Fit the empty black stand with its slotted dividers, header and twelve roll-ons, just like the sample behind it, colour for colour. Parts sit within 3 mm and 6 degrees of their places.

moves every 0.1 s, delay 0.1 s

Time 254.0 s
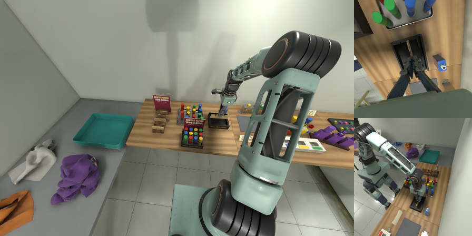C549 R571648389500600501509499600002e562527318

R500505500
R500503501
R500503502
hold
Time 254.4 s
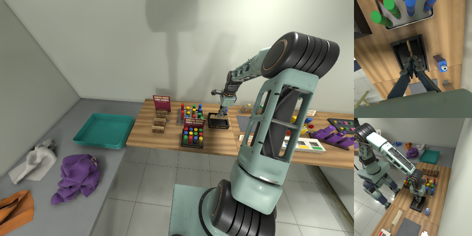C549 R571649389500600501509499600002e562527318

R500503503
R500503504
hold
R501502501
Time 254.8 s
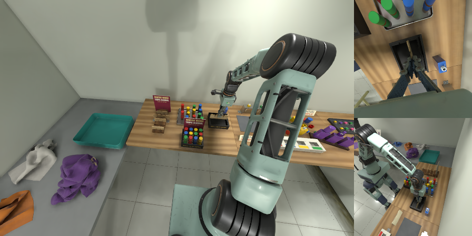C549 R571650390500600501509499600002e562528319

R501501499
R499502498
R497501498
R498502498
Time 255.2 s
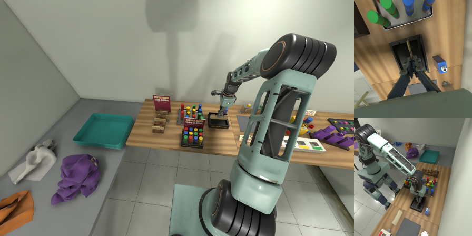C549 R571651390500600501509499600002e563528319

R500502499
R501502499
hold
hold
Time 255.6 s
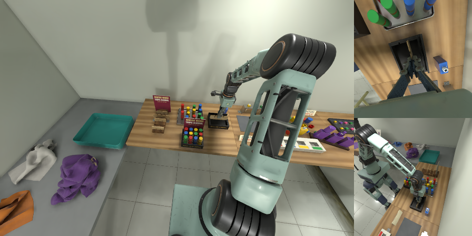C549 R571651389500600501509499600002e563528319

hold
R500505500
R500510500
R500512501
R500511501500499501500
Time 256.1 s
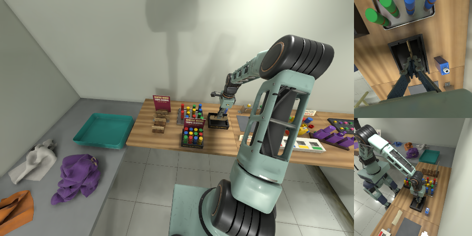C549 R571654389500600501509499600002e563530320

R500508500
R501504500500500501510
R500502500500500500509
hold
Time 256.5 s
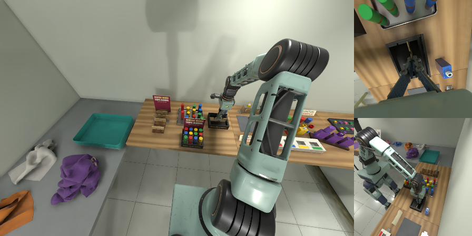C549 R571657390499600501508499600005e564532321

hold
R500498500
R500491500
R499482500
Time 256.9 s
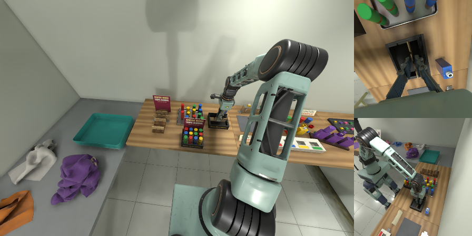C549 R571656390499600501508499600015e564531321

R494472500
R487466501
R474467502
R462473503
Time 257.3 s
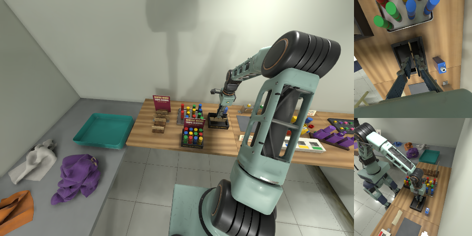C549 R567644390499600501508499600015e560524316

R453483503
R448490504
R445495504499501500500
R445499504
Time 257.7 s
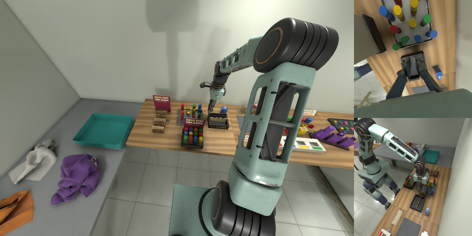C549 R546637391499600501508499600015e550521316

R445500504
R445500504
R445500504
R445500504
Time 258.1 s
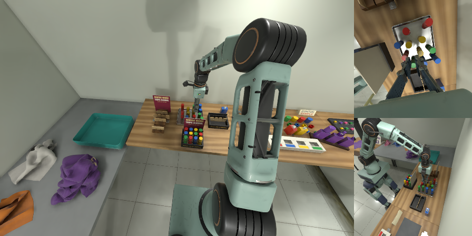C549 R523637392500600500509500600015e539523319

R445500504
R445501504
R444501504500500500500
R445502504
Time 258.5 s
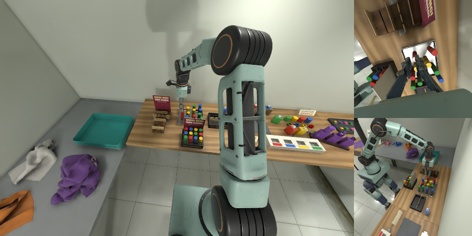C549 R499637394500600500509500600015e528527323

R446506503
R448511503
R456518503
R467522503
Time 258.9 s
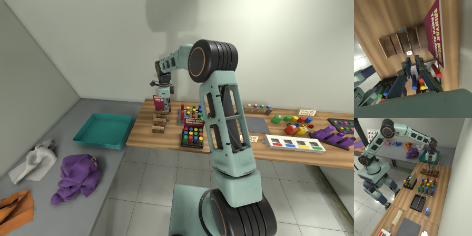C549 R476640395500600499509500600015e516536327

R481522502
R492517501
R499509500
hold
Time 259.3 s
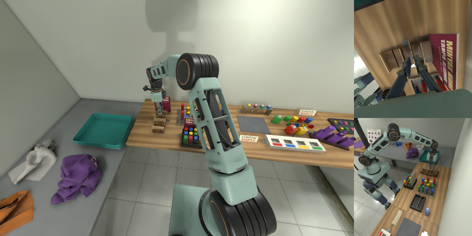C549 R469648395500600499509501600015e512540329

hold
hold
R500507500500501500500
R500514500
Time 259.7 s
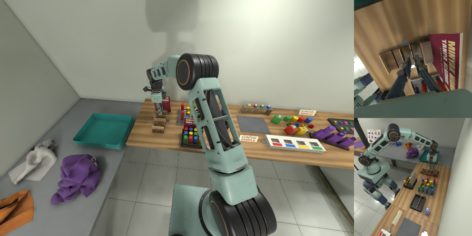C549 R468649395500600500510500600015e512541330

R501516500
R501514500
R500509500
R500506500
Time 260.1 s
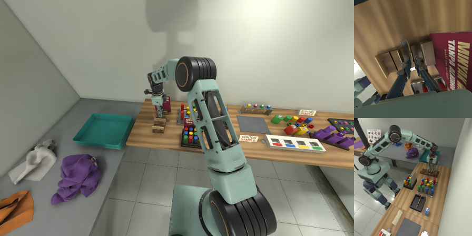C549 R469655395500600500510500599015e512544331

hold
R500501500
R500500500500500500485
hold
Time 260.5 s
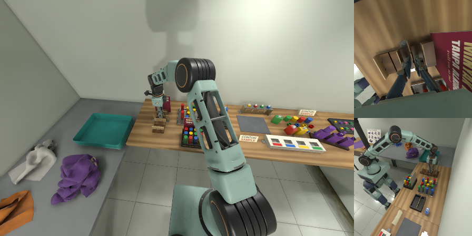C549 R469656395500600500510500599015e511544331

hold
hold
hold
hold
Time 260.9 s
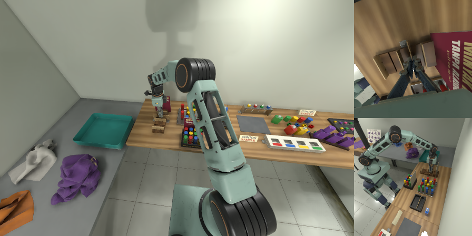C549 R469656395500600500510500599002e512544331

R500499500
R500493500
R500486500
R502476500
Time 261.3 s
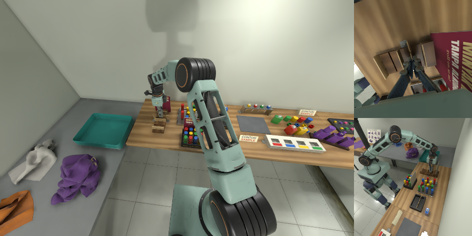C549 R469655395500600500510500599002e512543331

R505468500
R513464498
R523466497e512476486
R534472495e517475485
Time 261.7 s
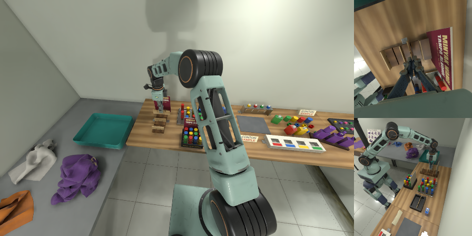C549 R473641395500600500510500599002e516533326

R543479494e523477486
R548487493e526481487
R551493493
R552497493
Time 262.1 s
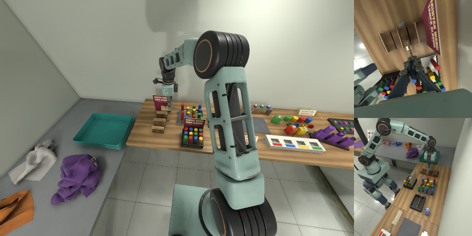C549 R492633392499600500510500599002e527524320

R553499493
R553500493
R553500493500499499500
R552500493
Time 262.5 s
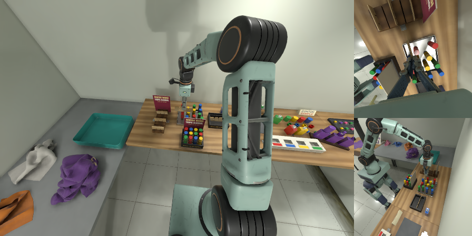C549 R514632390499600500510500600002e537519315

R553500492
R553500492
R553500492
R553501493
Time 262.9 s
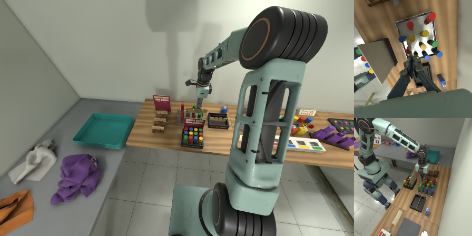C549 R534632387500600500509500600002e544517312

R553503493
R552508493
R548513493
R540519494
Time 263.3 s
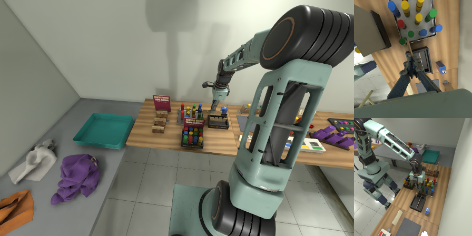C549 R560635384500600500509500600002e556518310

R528524496
R515522498500499499500
R505517499
R501508500
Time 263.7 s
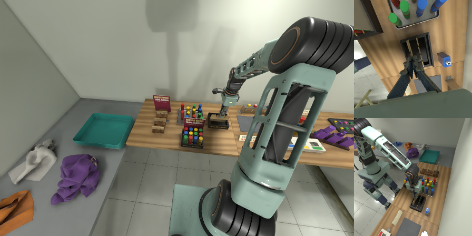C549 R570643382500600500508500600002e560521312

hold
hold
R500500500
R500501500
R500504499500501500500
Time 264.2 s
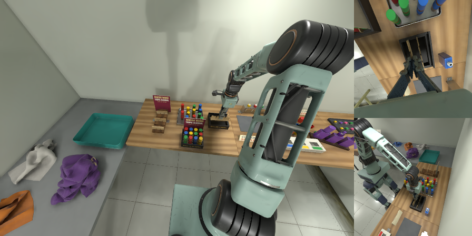C549 R570645382500600500508500600002e560522313

R499507498
R499508498501501500500
R500506499
R500505500
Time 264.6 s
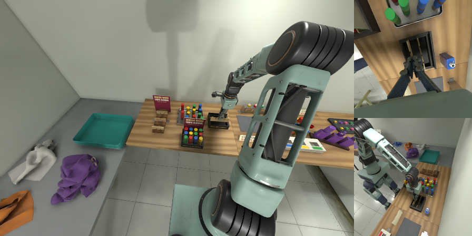C549 R570648382500600501510499600002e560523314

R500504500
hold
R500502501
R500502502
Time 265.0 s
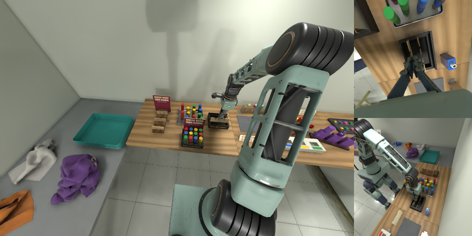C549 R570649382500600501510499600002e561523314

R500502503
R500502503
R500502503
R501503502
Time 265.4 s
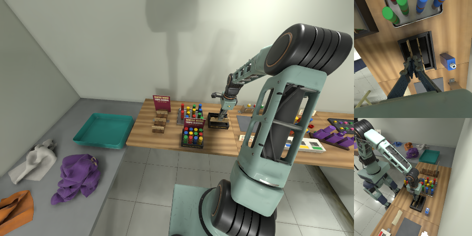C549 R570649383501600500510500600002e560524315

R501503501
R500504500
R499505499
R499505499
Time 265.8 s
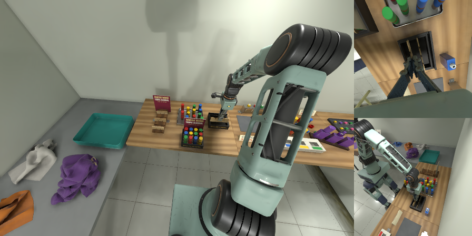C549 R570649383501600501510499600002e560524315

R500505499
R501504499
hold
hold
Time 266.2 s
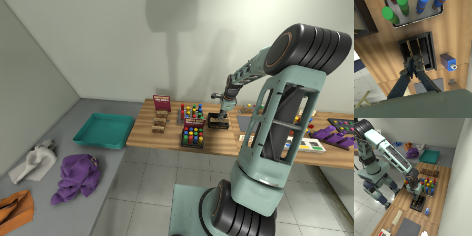C549 R570650382501600501509499600002e560524315

R501499499
R501493499
R501487500
R500486501
hold
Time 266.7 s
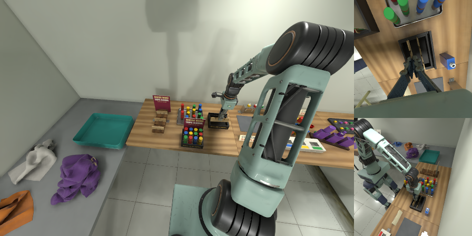C549 R570647382500600501510499600002e560522313

R500500501
R500502500
hold
hold
